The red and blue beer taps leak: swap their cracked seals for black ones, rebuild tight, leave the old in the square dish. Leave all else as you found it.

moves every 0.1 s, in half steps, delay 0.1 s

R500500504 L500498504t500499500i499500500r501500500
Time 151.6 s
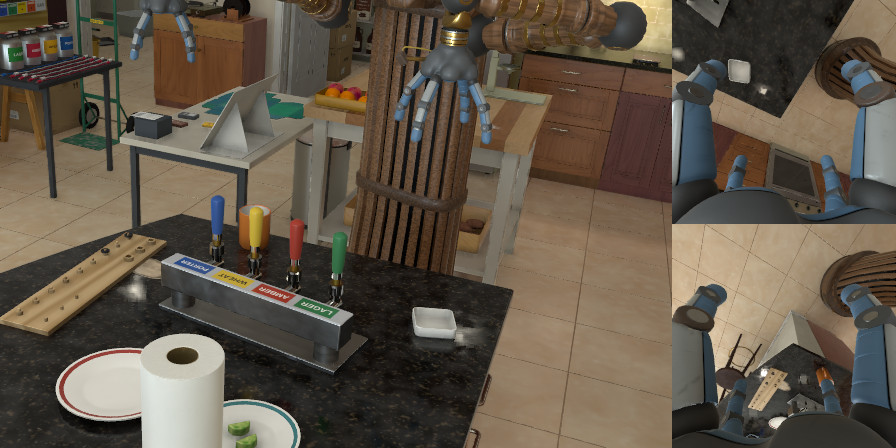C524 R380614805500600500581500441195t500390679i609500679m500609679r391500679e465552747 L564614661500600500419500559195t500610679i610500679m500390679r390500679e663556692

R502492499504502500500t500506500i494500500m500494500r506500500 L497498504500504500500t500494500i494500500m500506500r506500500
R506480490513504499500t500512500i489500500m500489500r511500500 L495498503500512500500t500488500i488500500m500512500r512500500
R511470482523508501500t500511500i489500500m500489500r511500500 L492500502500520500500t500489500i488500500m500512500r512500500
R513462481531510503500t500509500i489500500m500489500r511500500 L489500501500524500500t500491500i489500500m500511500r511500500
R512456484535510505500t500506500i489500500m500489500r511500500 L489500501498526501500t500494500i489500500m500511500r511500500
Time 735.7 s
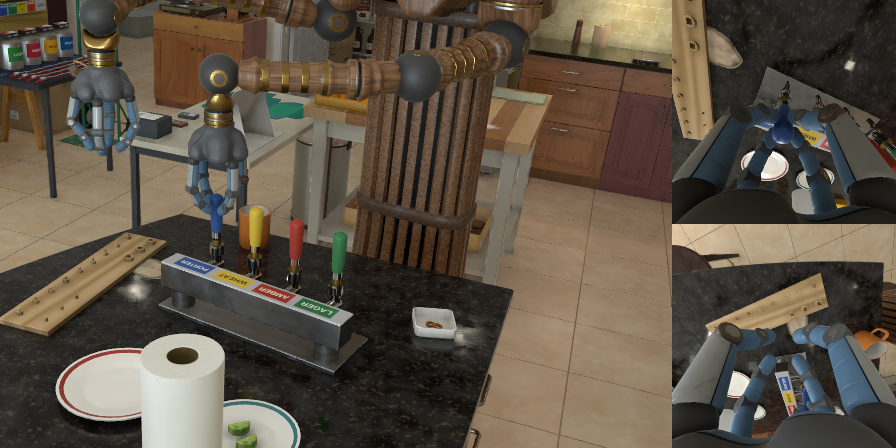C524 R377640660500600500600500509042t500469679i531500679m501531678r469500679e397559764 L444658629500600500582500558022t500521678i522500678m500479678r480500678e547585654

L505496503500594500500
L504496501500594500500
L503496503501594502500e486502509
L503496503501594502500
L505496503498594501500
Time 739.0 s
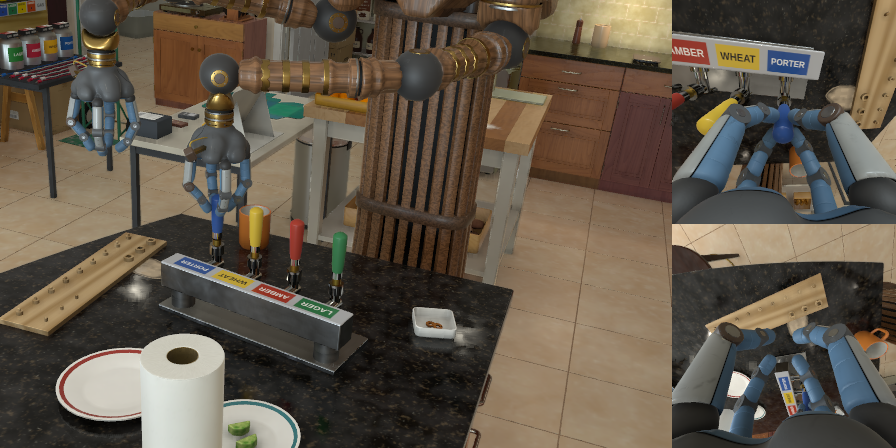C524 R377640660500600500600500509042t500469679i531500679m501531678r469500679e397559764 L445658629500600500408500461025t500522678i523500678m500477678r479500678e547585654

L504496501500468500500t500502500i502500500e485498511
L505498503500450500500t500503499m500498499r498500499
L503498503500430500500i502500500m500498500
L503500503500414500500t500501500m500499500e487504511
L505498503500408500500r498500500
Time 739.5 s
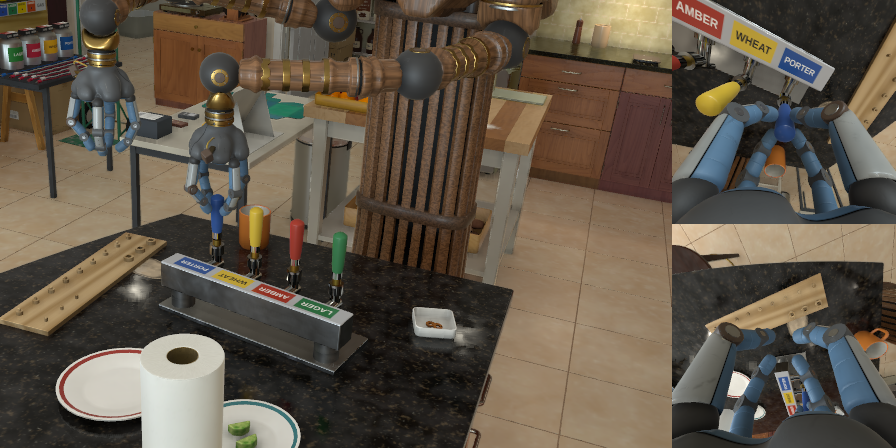C524 R377640661500600500600500509042t500469679i531500679m501531678r469500679e397559764 L445658629500600500430500429031t500526678i525500679m500475678r476500678e547584654

L504496501500406500500t500501501i501500500m500499501r498500501
L503496501501406502500r498500501e486500509
L505500503500406500500m500498500r498500501
L505498503500406500500i501500500m500499500
L503500503500406500500t500501500
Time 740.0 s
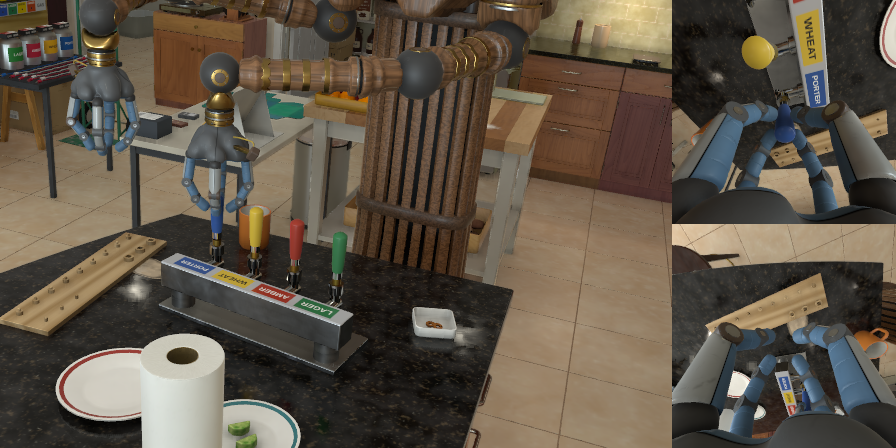C524 R377640660500600500600500509042t500469679i531500679m501531678r469500679e397559764 L445658629500600500512500401033t500526678i527500679m500474679r474500678e547584654

L503496503500406500500e489504510
L505496503500406500500
L504496501500406500500e489498510
L504498501500406500500
L504496501500408500500
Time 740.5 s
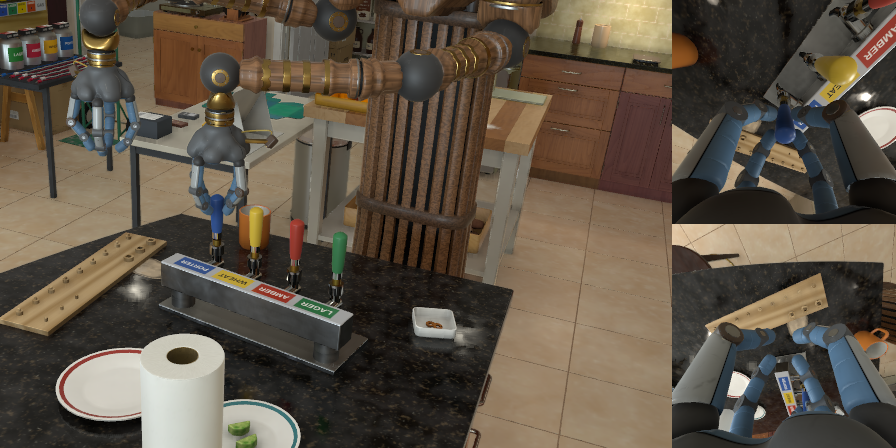C524 R377640661500600500600500509042t500469679i531500679m501531678r469500679e397559764 L445658629500600500586500448035t500527678i527500679m500473679r473500679e548585654

L505498503500408500500e484504509
L505498503500406500500
L503496503500406500500
L503498503500406500500e485500511
L505498503500406500500
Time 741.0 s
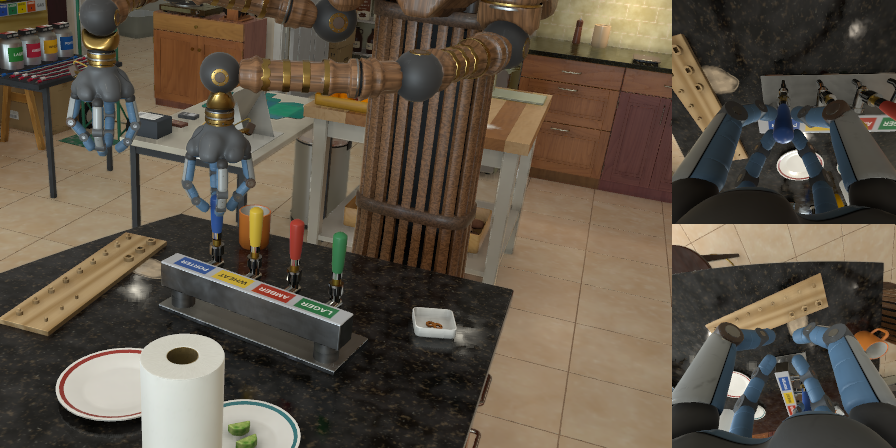C524 R377640660500600500600500509042t500469679i531500679m501531678r469500679e397559764 L445658629500600500594500535035t500527678i527500679m500473679r473500679e547585654

L504496501501406502500
L504498501501406502500e490506507
L504500501500406500500
L505498503500408500500e484500509
L503498503500408500500
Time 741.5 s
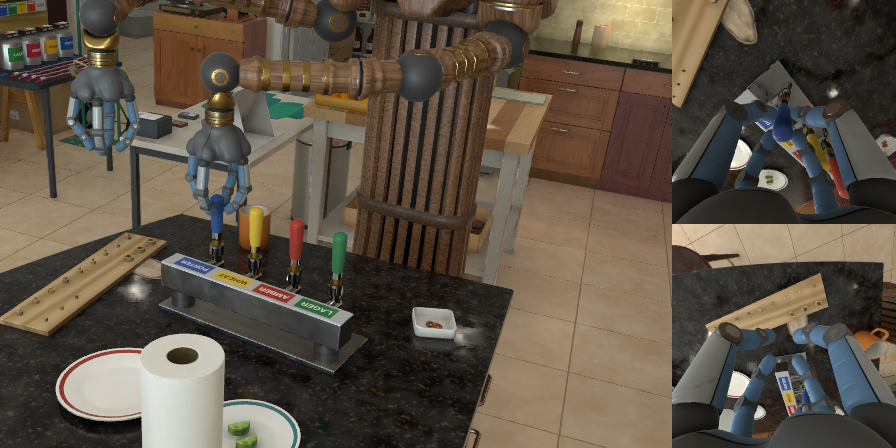C524 R377640660500600500600500509042t500469679i531500679m501531678r469500679e397559764 L445658629500600500530500595035t500527678i527500679m500473679r473500679e547585654

L503496501500406500500
L505498503500406500500e490504509
L505498503500406500500
L504496501498406501500
L505498503498406501500e488504508
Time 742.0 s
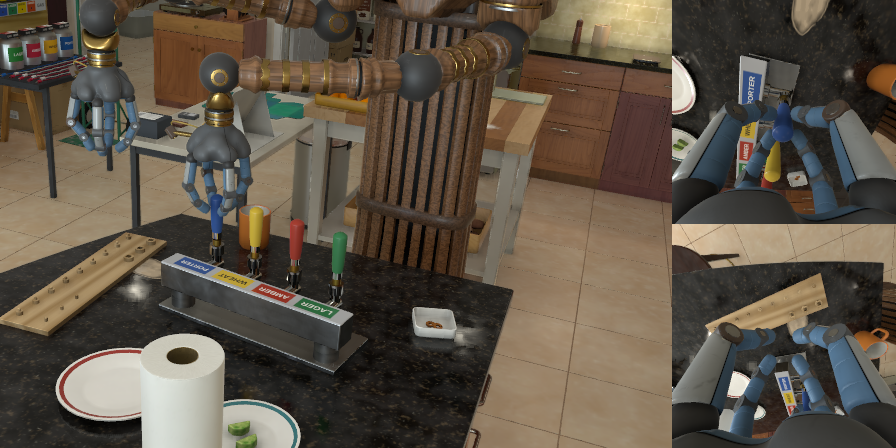C524 R377640661500600500600500509042t500469679i531500679m501531678r469500679e397560764 L445658629500600500444500583035t500527678i527500679m500473679r473500679e547585654

L505498503501406502500
L503496503501418502500
L503498503500454500500
hold
hold
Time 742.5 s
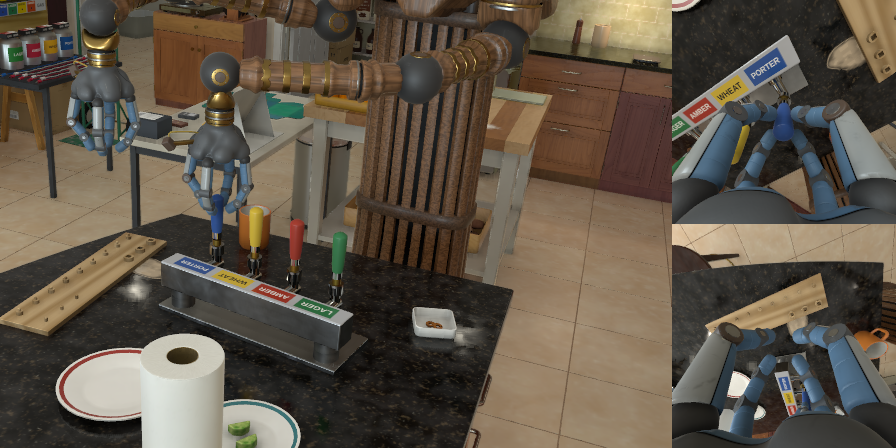C524 R377640660500600500600500509042t500469679i531500679m501531678r469500679e397559764 L445658629500600500403500523035t500527678i527500679m500473679r473500679e547586654

hold
hold
hold
L504500501
hold
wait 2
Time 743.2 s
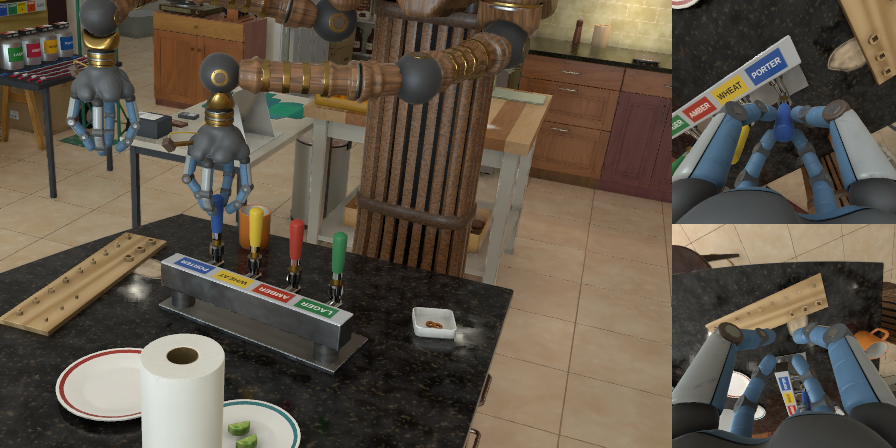C524 R377640660500600500600500509042t500469679i531500679m501531678r469500679e397559764 L445658629500600500403500523035t500527678i527500679m500473679r473500679e547586654

L505498503500504500500t500497500i497500500m500503500r503500500
L505498503500508500500t500496500i496500500m500504500r505500500e490496509
L505498503500510500500t500496500i496500500m500505500
L503496501500514500500t500496500i495500500m500505500r505500500
L503498503500528500500t500498500i495500500m500505500r505500500
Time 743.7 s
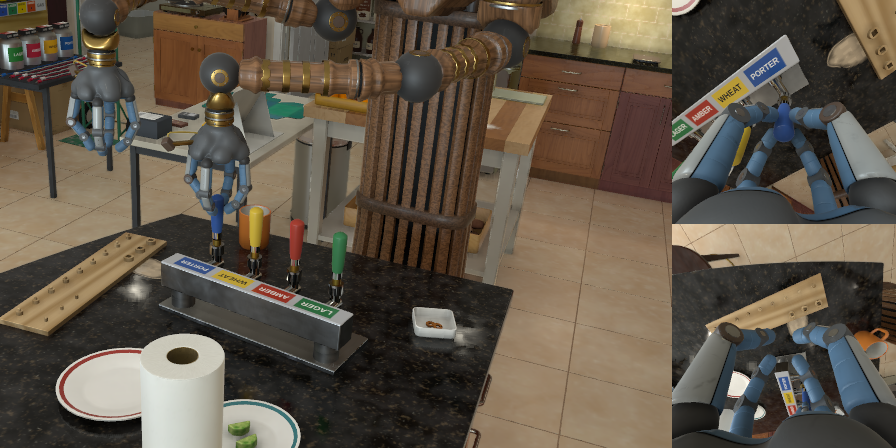C524 R377640661500600500600500509042t500469679i531500679m501531678r469500679e397559764 L445658629500600500404500529027t500524679i524500679m500477679r477500679e547585654

L505498503501546502500t500501500i500499500m500505500r502500500
L504498501501570502500t500496498i494500497m500506497r506500497
L504498501500586500500t500491495i487500493m500511493r512499493e487498511
L503500503500592500500t500486493i481500490m500516490r518499490
L503498503500594500500t500488494i482501490r517499490
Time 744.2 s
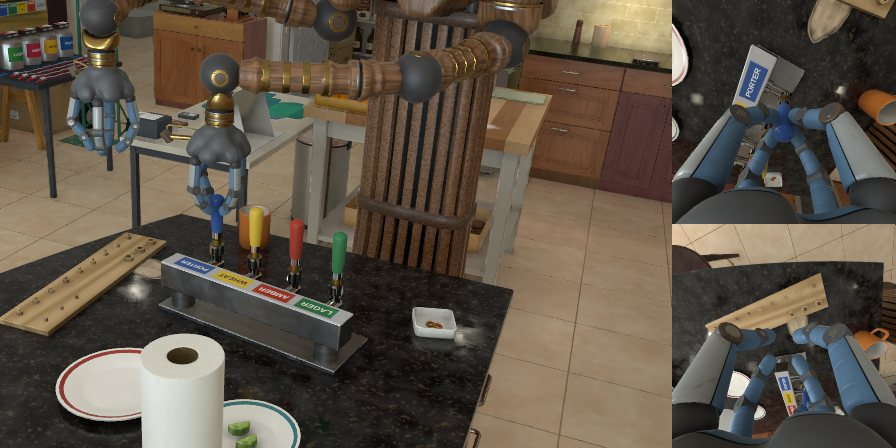C524 R377640660500600500600500509042t500469679i531500679m501531678r469500679e397559764 L445658629500600500438500578023t500523678i522500679m500480678r480501679e547586654

L505496503500594500500e490498509
L504496501500594500500
L504496501500594500500i483502491m501515491
L505496503500594500500e489500510
L505496503501594502500
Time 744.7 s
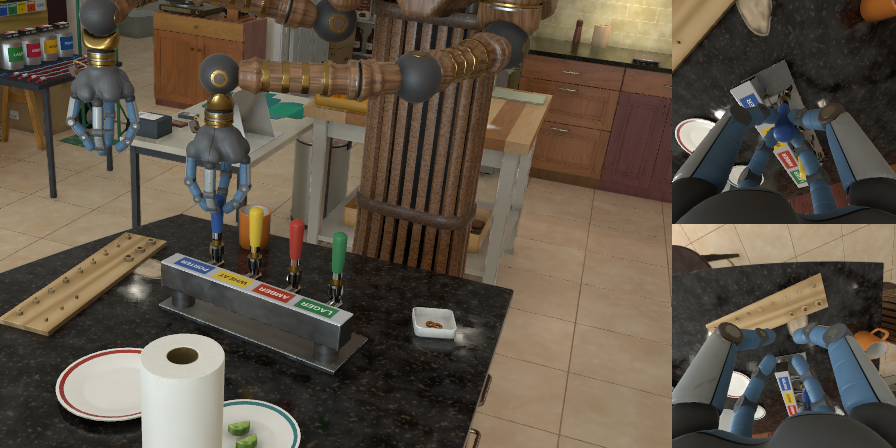C524 R377640660500600500600500509042t500469679i531500679m501531678r469500679e397559764 L445658629500600500523500597022t500522678i522500678m500480678r480500678e547586654

L504496501500594500500
L504496501500594500500e483496512
L503496503500594500500
L505496503498594501500
L505498503498594501500
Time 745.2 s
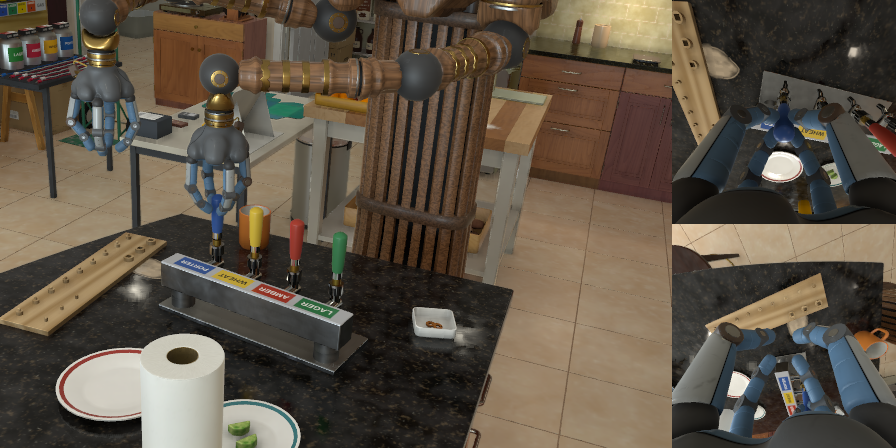C524 R377640661500600500600500509042t500469679i531500679m501531678r469500679e397559764 L444658629500600500591500542022t500522678i522500678m500480678r480500678e547585654

L504498501500594500500e485498511
L504498501500592500500
L503496501500592500500
L505498503500594500500e489504510
L505498503500594500500i483503490m502515492r516500491
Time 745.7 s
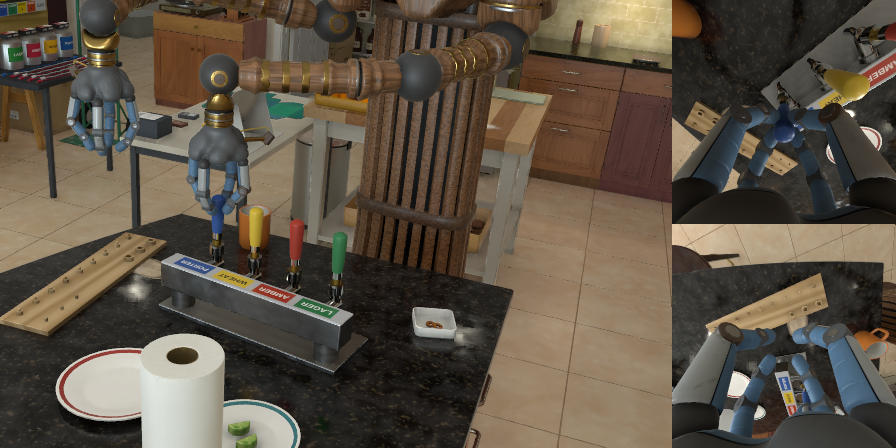C524 R377640660500600500600500509042t500469679i531500679m501531678r469500679e397560764 L444658629500600500589500455022t500522678i522500678m500480678r480500678e547585654

L505498503498594501500
L505498503499594503500e489500506
L504498501500594500500
L504498501500594500500
L503498503500594500500e489500510
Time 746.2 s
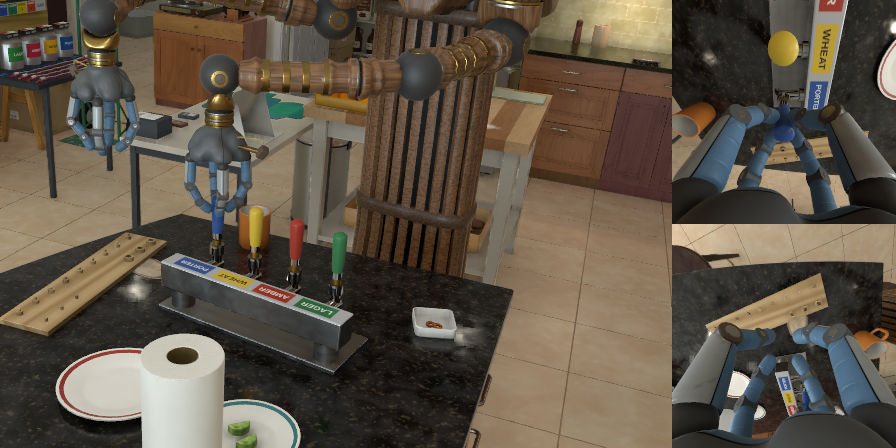C524 R377640661500600500600500509042t500469679i531500679m501531678r469500679e397559764 L445659629500600500520500402022t500522678i522500678m500480678r480500678e547584654

L505498503500594500500
L504496501500594500500
L504498501501594502500
L505498503501594502500e490502507
L505498503500594500500
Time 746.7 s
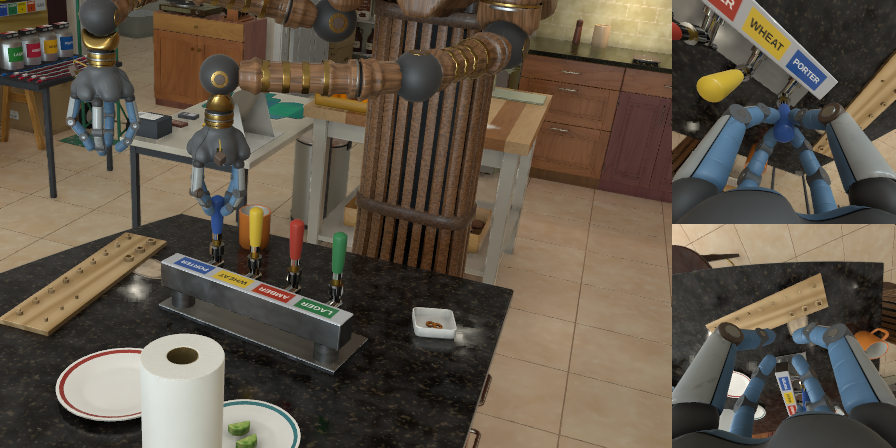C524 R377640660500600500600500509042t500469679i531500679m501531678r469500679e397559764 L445659629500600500435500424022t500522678i522500678m500480678r480500678e547585654

L503498503498584501500
L503498503498550501500
L504498501500516500500
hold
hold
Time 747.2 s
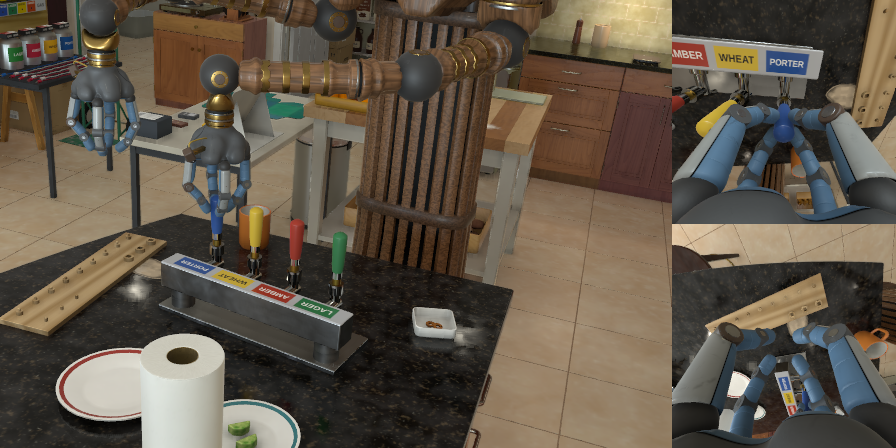C524 R377640661500600500600500509042t500469679i531500679m501531678r469500679e397559764 L444659629500600500407500464022t500522678i522500678m500480678r480500678e547585654

L505498503500496500500t500492496i487502494m501510495r511501495
L505498503500492500500t500498499i496501499m500503499r503500499
L505498503500490500500t500501500i501500500m500499500r499500500e484494509
L504498501500486500500t500501500m500499500r499500500e489496510
L504498501500470500500t500502499i502500499m500498499r498500499
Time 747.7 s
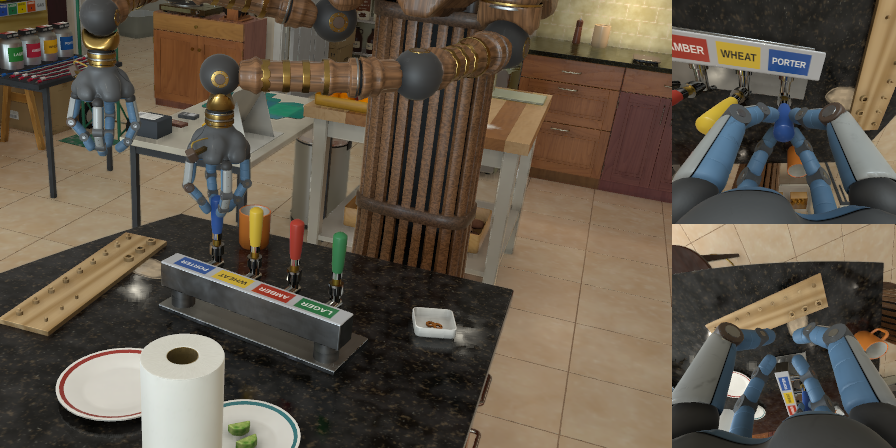C524 R377640661500600500600500509042t500469679i531500679m501531678r469500679e397559764 L445658629500600500409500458025t500524679i524500679m501479678r479500679e547584654

L504498501500452500500t500502499i502500499m500498499r498500499
L503498503500430500500t500503500i503500500m500497500r497500500
L503498503500414500500t500502500i502500500e487500511
L505498503500408500500m500497500r497500500
L505496503500406500500i501500500m500497500r497500500
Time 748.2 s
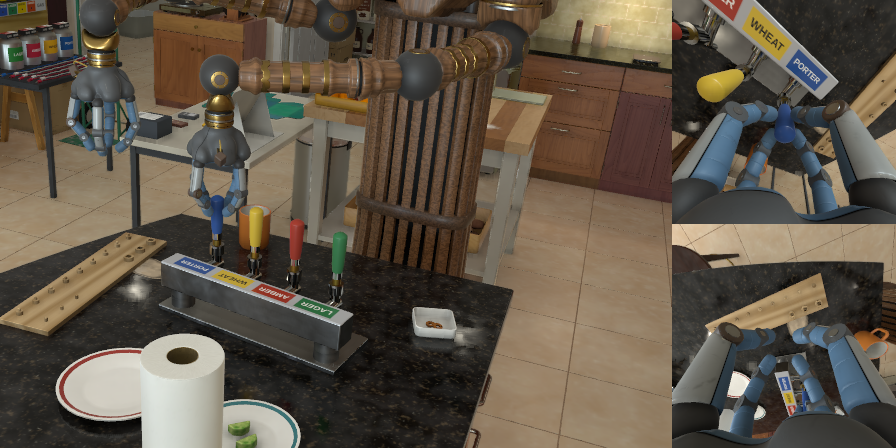C524 R377640660500600500600500509042t500469679i531500679m501531678r469500679e397559764 L445659629500600500450500414032t500527678i526500678m501476678r476500678e547585654

L503498503500406500500t500500501m500498501e487502511
L503498501500406500500r498500501
L503496501500406500500m499499501
L505498503500406500500e484504509
L505498503500408500500t500501500
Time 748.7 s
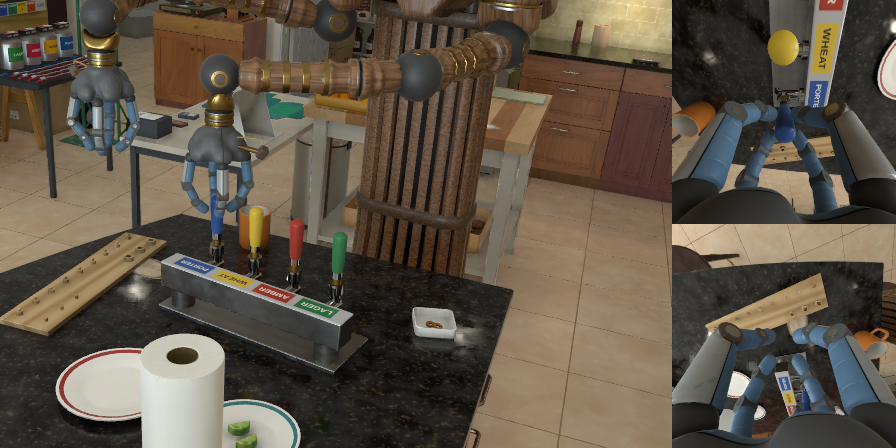C524 R377640661500600500600500509042t500469679i531500679m501531678r469500679e397559764 L444659629500600500537500407034t500527679i527500678m500473679r472500679e547585654

L505496503500408500500
L505498503500406500500e489506510
L504498501500406500500
L504498501500406500500e482500510
L503498503500406500500
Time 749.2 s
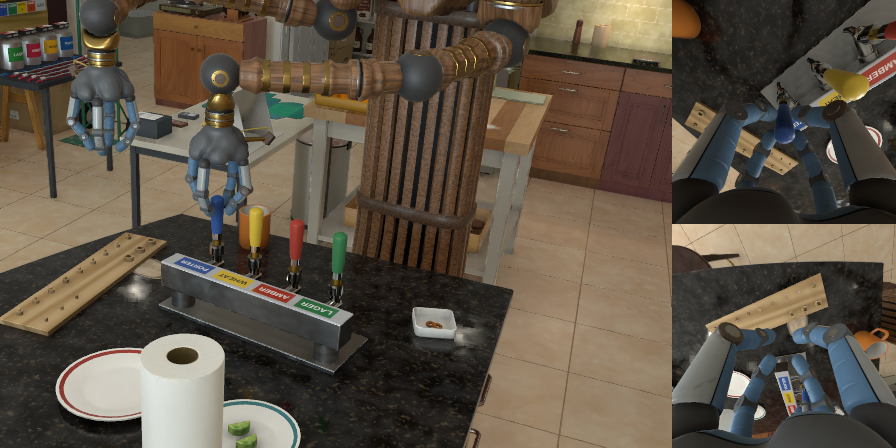C524 R377640661500600500600500509042t500469679i531500679m501531678r469500679e397559764 L445659629500600500596500471036t500528679i527500678m500473679r472500679e547585654

L503494501500406500500
L505498503500406500500e489502510
L505500503500406500500
L504496501500406500500
L505498503500408500500e489506510
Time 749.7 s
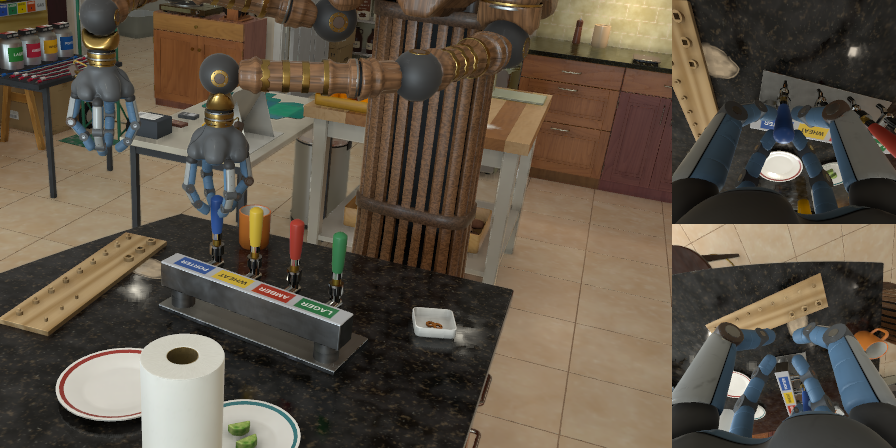C524 R377640661500600500600500509042t500469679i531500679m501531678r469500679e397559764 L445658629500600500582500558036t500528679i527500678m500473679r472500679e547585654

L503498503501408502500
L504498501501406502500e487500506
L505498503500406500500
L504496501500406500500
L503496503500406500500e485504511
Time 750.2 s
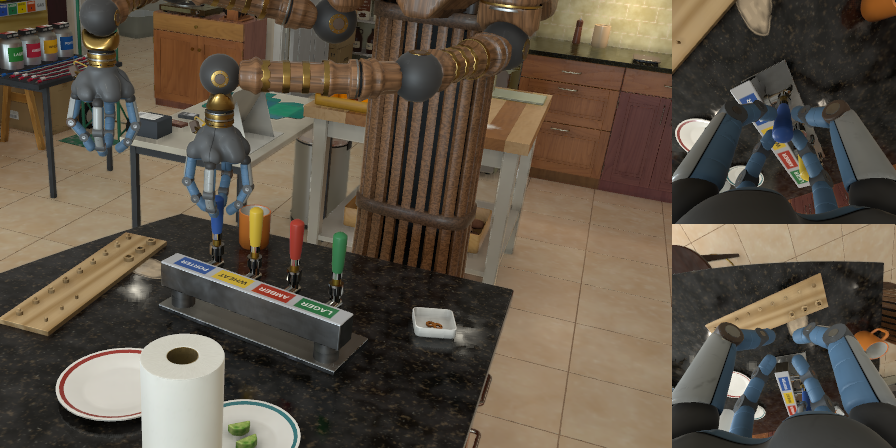C524 R377640660500600500600500509042t500469679i531500679m501531678r469500679e397560764 L444658629500600500506500600036t500528679i527500678m500473679r472500679e547585654

L505498503500406500500
L505498503500406500500
L505500503500406500500e486500509
L503498501498408501500
L503496501498408501500
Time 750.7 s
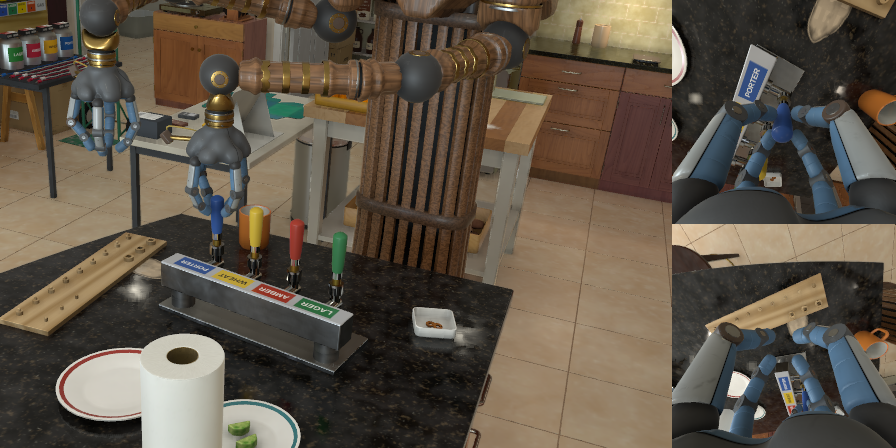C524 R377640660500600500600500509042t500469679i531500679m501531678r469500679e397560764 L445659629500600500425500566036t500528679i527500678m500473679r472500679e547586654

L505496503500416500500
L505498503500450500500
L505498503501484502500
hold
hold
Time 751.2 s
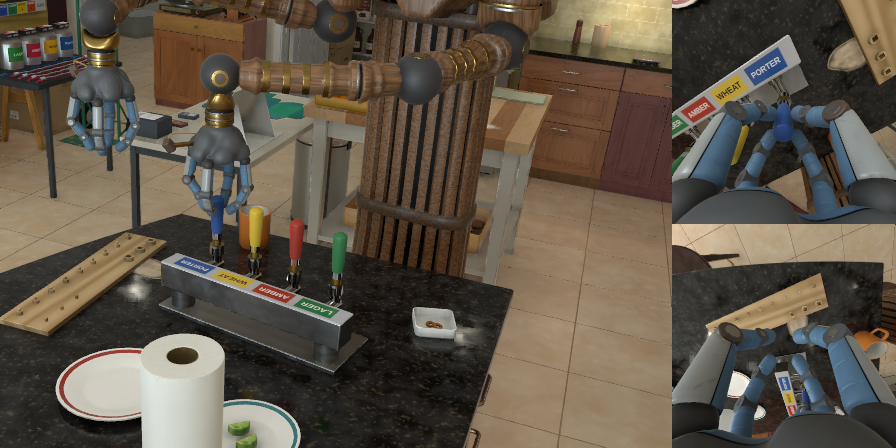C524 R377640661500600500600500509042t500469679i531500679m501531678r469500679e397560764 L445658629500600500403500523036t500528679i527500678m500473679r472500679e547587654

L503498501500504500500t500497500i498500501m500503500r504500500
L503498501500508500500t500495500i496500501m500505500r505500500
L503498503500510500500t500495500m500505500r506500500
L505498503498514501500t500495500i494500500m500505500r506500500e488494508
L505498503498530501500t500495500i494500500m500506500r506500500
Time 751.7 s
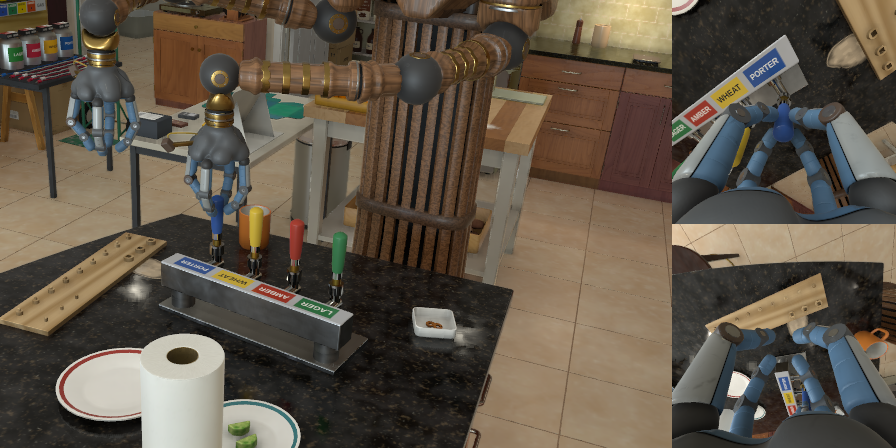C524 R377640661500600500600500509042t500469679i531500679m501531678r469500679e397560764 L444658629500600500404500529027t500523679i524500679m500477679r477500679e547587654

L504498501500548500500t500500499i498500500m500501500r503500500
L505500503500568500500t500495497i492500495m501508495r508500495
L505500503500586500500t500491495i486500492m501514492r514500492
L504498501500592500500t500487493i481500489m501518489r518500489e486500509
L503498501500594500500m501517491
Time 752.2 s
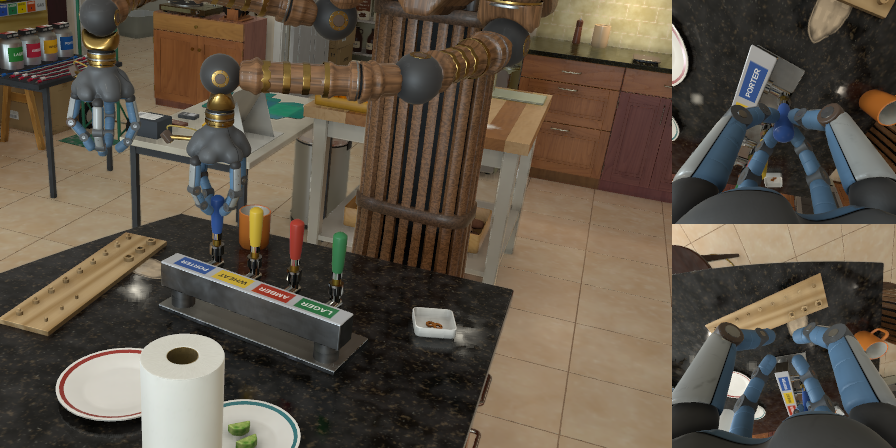C524 R377640660500600500600500509042t500469679i531500679m501531678r469500679e397559764 L445659629500600500438500579023t500522679i522500679m499479679r480500679e547586654

L504496501500594500500e482498510
L505496503500594500500t500489494
L505496503500594500500
L505496503500594500500e482498510
L505496503500594500500
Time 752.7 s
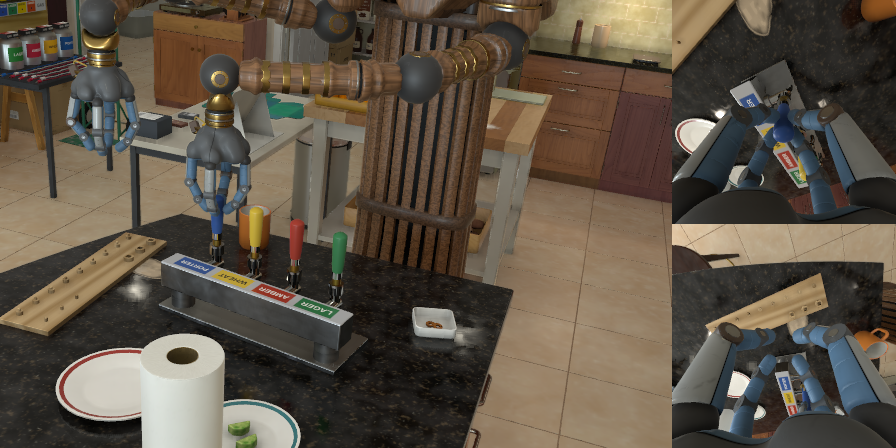C524 R377640660500600500600500509042t500469679i531500679m501531678r469500679e397560764 L445659629500600500523500597022t500521678i522500679m500479678r480500679e547586654

L504496501500594500500
L504498501500594500500e485502511
L503498503500594500500
L505498503500594500500
L505498503500594500500e482500510
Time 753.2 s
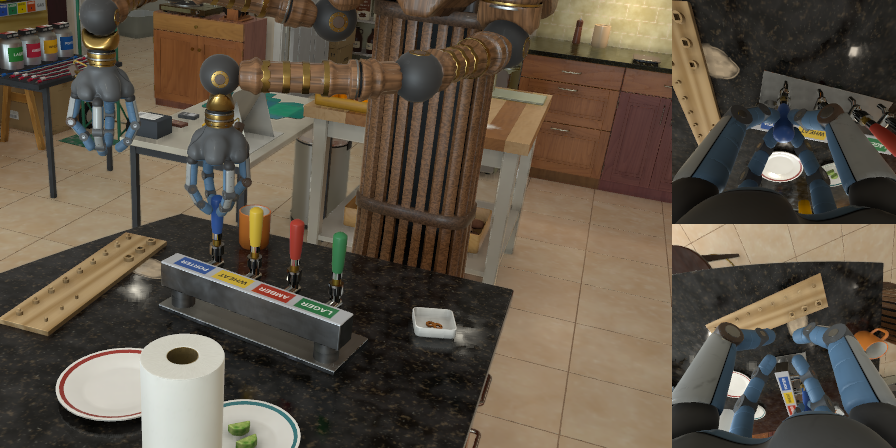C524 R377640661500600500600500509042t500469679i531500679m501531678r469500679e397559764 L444659629500600500591500542022t500521678i522500679m500479678r480500679e547585654

L504498501500594500500
L504498501500592500500
L505498503500592500500e489498510
L505498503498594501500
L505498503498594501500
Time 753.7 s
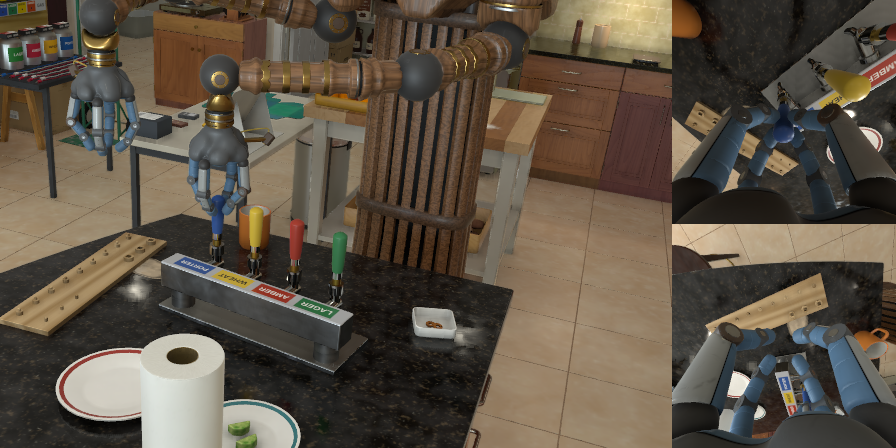C524 R377640660500600500600500509042t500469679i531500679m501531678r469500679e397560764 L445659629500600500589500455022t500521678i522500679m500479678r480500679e547585654

L505498503500594500500
L504498501500594500500i482501490r517499490e485502511
L504498501500594500500
L503498501498594501500e482498510
L503498503498594501500
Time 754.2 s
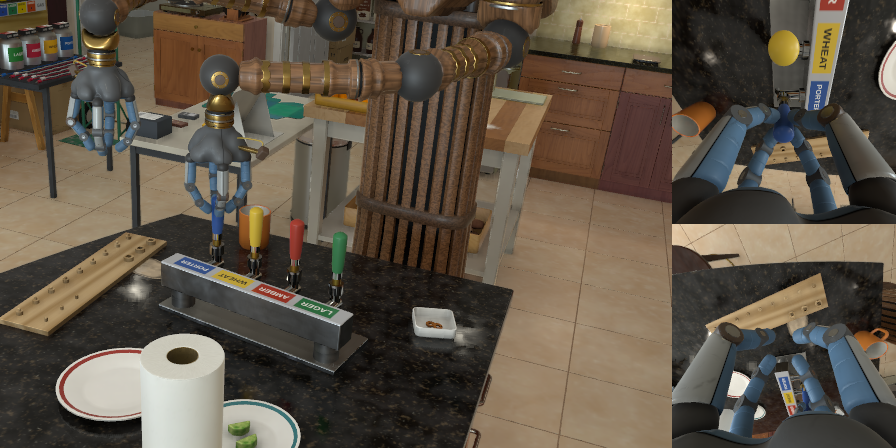C524 R377640661500600500600500509042t500469679i531500679m501531678r469500679e397559764 L445659629500600501520501402022t500521678i522500679m500479678r480500678e547585654

L505498503500594500500
L504498501500594500500e487502511
L504498501500594500500
L505498503500594500500
L505498503499594503500e491500505
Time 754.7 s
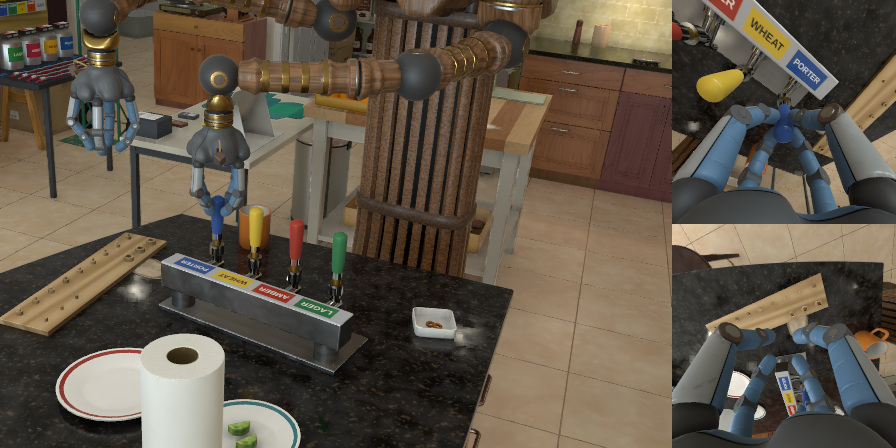C524 R377640661500600500600500509042t500469679i531500679m501531678r469500679e397559764 L445659629501600500435501424022t500521678i522500679m500479678r480500678e547585654

L504498501499584503500
L504498501500550500500
hold
hold
Lt500490495i483502491r516500491
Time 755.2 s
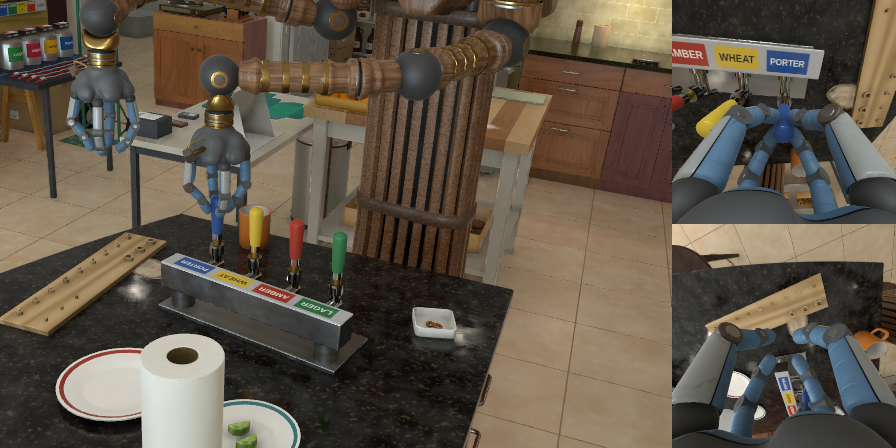C524 R377640661500600500600500509042t500469679i531500679m501531678r469500679e397559764 L445659629500600500407500464022t500521678i522500679m500479678r480500678e547584654

L504498501500496500500t500495498i492501496m500508496r508500496
L504498501500492500500t500501500i500499500m500500501r500499500
L505498503498490501500i501500500m500499500r499500500
L505498503498486501500t500501500i501500500m500498500r499500500
L504500501501470502500t500502499i502500499m500498499r498500499
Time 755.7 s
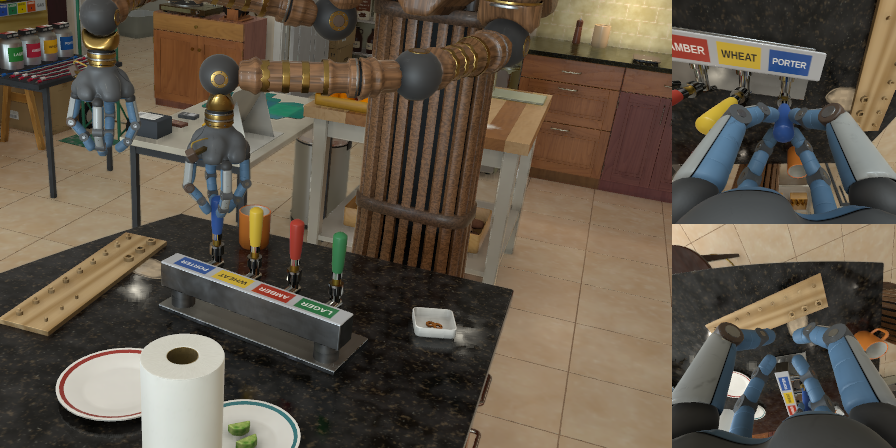C524 R377640661500600500600500509042t500469679i531500679m501531678r469500679e397559764 L445659629500600500409500458025t500523679i523500679m500478679r478500679e547584654

L503500501501452502500t500503499i503500499m500497499r497500499
L503498503500432500500t500503500m500497500r496500500e485504511
L504496505500416500500
L505496503500410500500m500498500e484500509
L505498503500408500500m500498500r498500500
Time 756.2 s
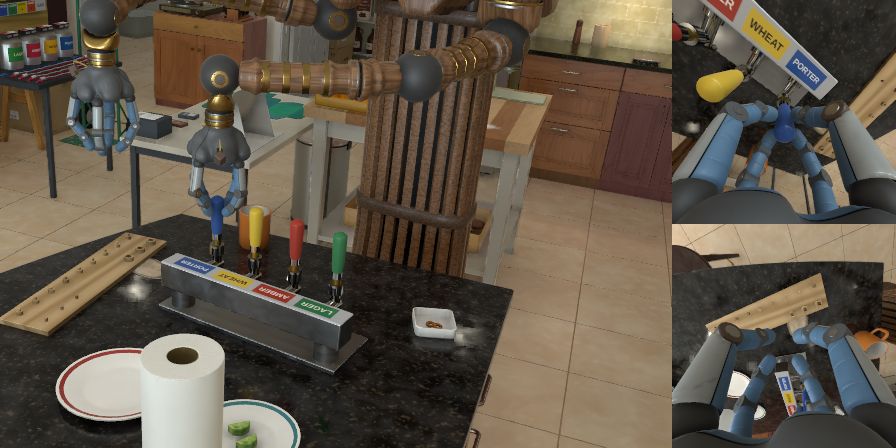C524 R377640660500600500600500509042t500469679i531500679m501531678r469500679e397559764 L444659629500600500449500414032t500526678i526501678m500475678r474499678e547585654

L503498501500406500500i501499500
L504498501500408500500t500501500e485504511
L505498503500408500500
L505498503500408500500
L505498503500408500500e489504510
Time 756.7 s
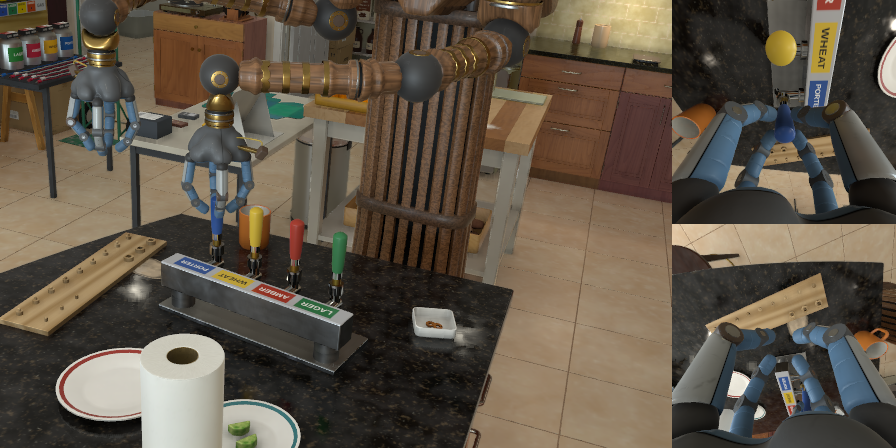C524 R377640661500600500600500509042t500469679i531500679m501531678r469500679e397559764 L445659629500600500535500406035t500527678i527500678m500473678r473499678e547585654

L503498503500408500500
L503496501500408500500e489500512
L505498503500408500500
L504498501500406500500
L505500503500406500500e489504510
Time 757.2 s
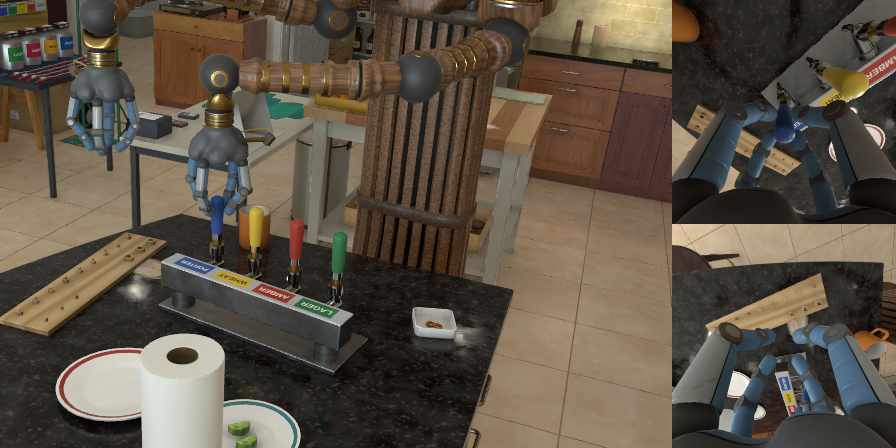C524 R377640661500600500600500509042t500469679i531500679m501531678r469500679e397559764 L445659629500600500595500468035t500527678i527500678m500473678r473499678e547586654

L503498503500408500500
L503496501500408500500
L505498503501408502500e487504506
L505496503500408500500
L504496501500408500500
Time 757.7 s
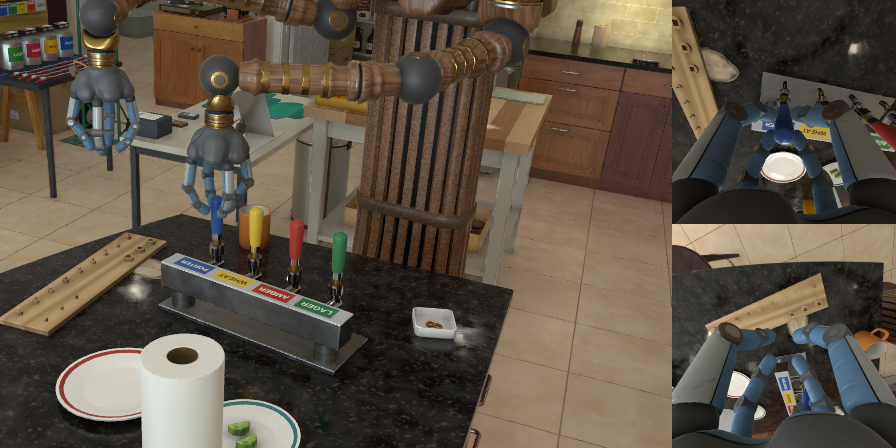C524 R377640661500600500600500509042t500469679i531500679m501531678r469500679e397559764 L445659629500600500584500554035t500527678i527500678m500473678r473499678e547586654

L503498503500408500500e487502511
L504498501498408501500
L504496501498408501500
L505498503501408502500e490506507
L505498503501408502500
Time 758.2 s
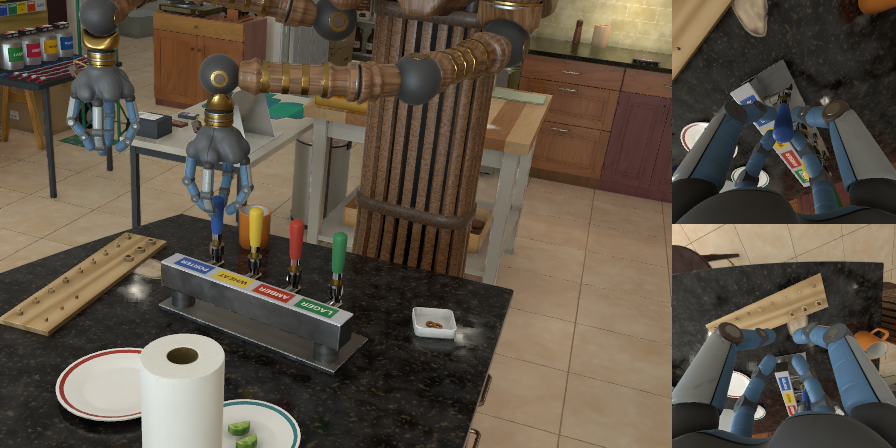C524 R377640661500600500600500509042t500469679i531500679m501531678r469500679e397559764 L445659629500600500511500599035t500527678i527500678m500473678r473499678e547587654

L504498501500408500500
L503500503500436500500e487500511
L503498503500474500500
hold
hold
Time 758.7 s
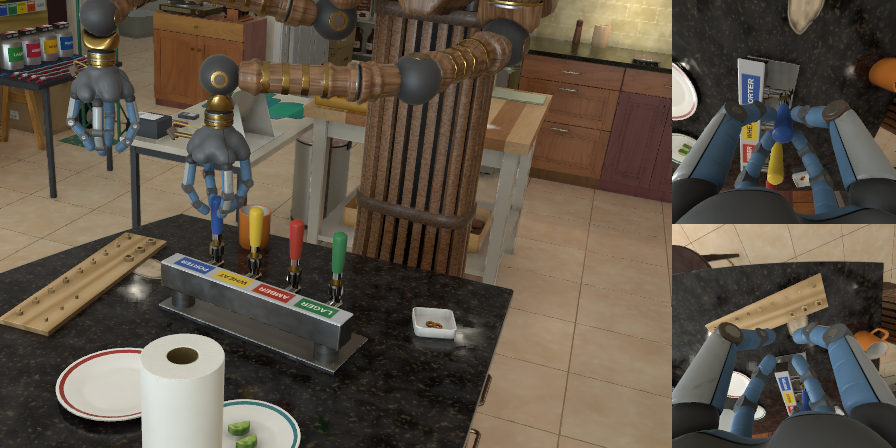C524 R377640660500600500600500509042t500469679i531500679m501531678r469500679e397559764 L444659629500600500456500590035t500527678i527500678m500473678r473499678e547587654

L505498503500504500500
L505498503500508500500t500496500i496500500m500504500r504501500
L505498503499510503500
L504498501499516503500t500496500m500504500r504500500
L504498501500530500500t500496500i496500500m500504500r504500500
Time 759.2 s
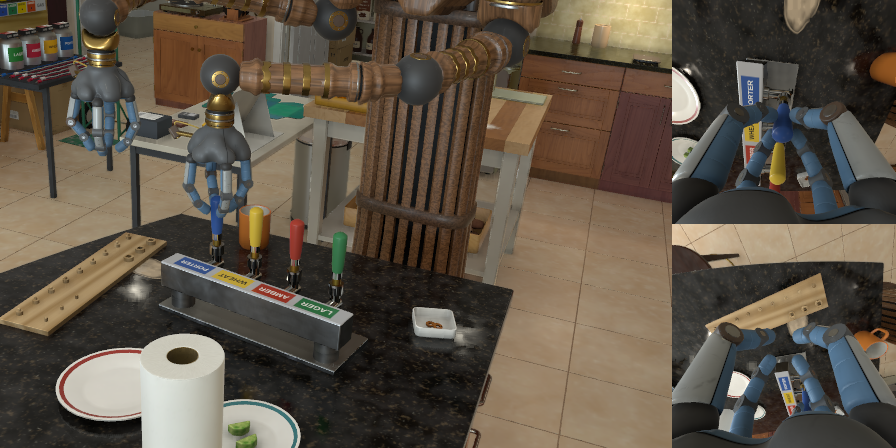C524 R377640661500600500600500509042t500469679i531500679m501531678r469500679e397559764 L445659629500600500463500593028t500524679i524500679m500476679r476500679e548587654

L503498503500546500500t500496500i496500500m500504500r504500500
L503498503500568500500t500501500i499500500m500505500r505500500
L504498501500584500500t500497498i495501497m501505497r505500497e482498510
L504500501500590500500t500489494i485501492m501514492r514500492
L503500501500592500500t500482490i476500486m500522486r522499486
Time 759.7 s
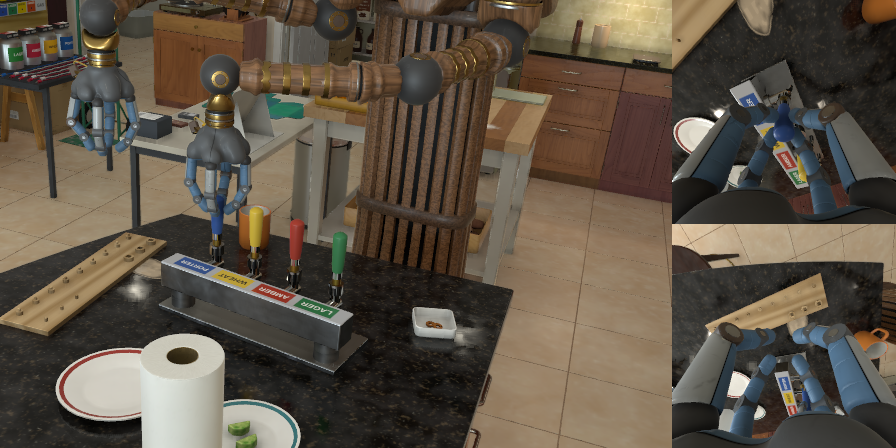C524 R377640661500600500600500509042t500469679i531500679m501531678r469500679e397559764 L445659629500600500521500598024t500523679i523500679m500479679r479501679e547587654

L503498503500592500500t500482490i475500485m500524485r524499485e485500511
L505498503500592500500
L505496503500592500500i476501486m501523486e489498510
L505496503500590500500
L504498501498590501500e488496508
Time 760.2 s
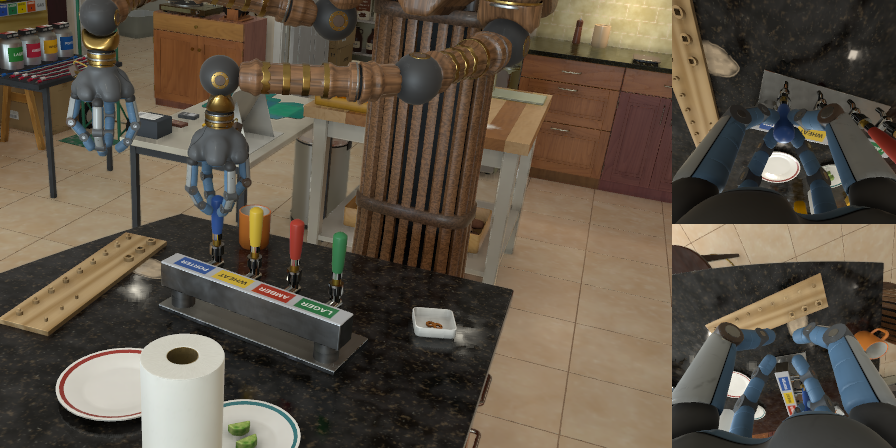C524 R377640661500600500600500509042t500469679i531500679m501531678r469500679e397559764 L445659629500600500589500545022t500521678i521499678m499480678r480500678e547587654

L505498503498592501500
L505498503500592500500
L504498501500592500500
L504498501500592500500e487498511
L505498503500590500500
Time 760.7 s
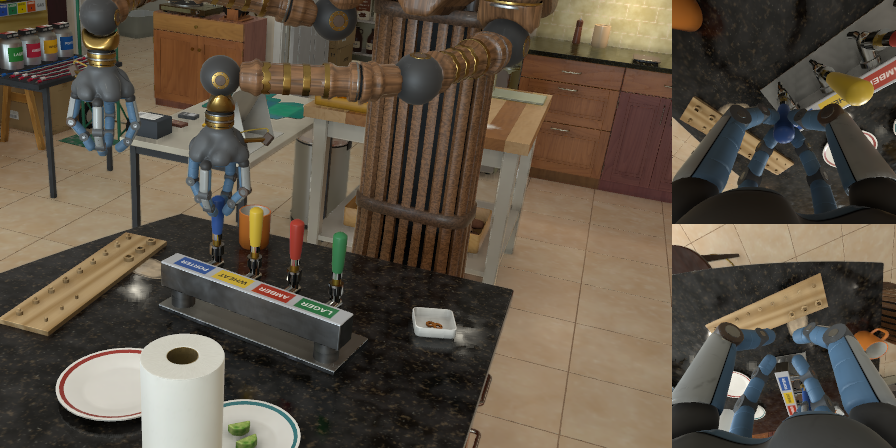C524 R377640661500600500600500509042t500469679i531500679m501531678r469500679e397559764 L445659629500600500592500460022t500521678i521499678m499480678r480500678e548587654

L505498503498590501500
L505498503498592501500e486498509
L504498501500592500500i476502485m502523486r523500486
L504498501500586500500
L505498503498576501500
